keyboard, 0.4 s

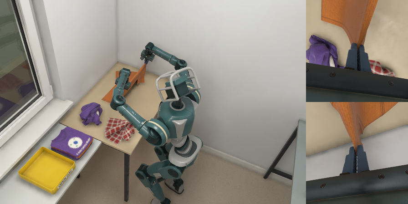R 49 1484 1990, -9 96 27, -90 -20 39, 4. L -140 1483 1593, -17 98 8, 89 19 -41, 3. Base. Camera 1649, 5 70 71, 100 -7 0

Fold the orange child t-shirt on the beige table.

R> a25 r42 w5 i2 j3 z2 L> a25 r42 w6 i1 j3 x3
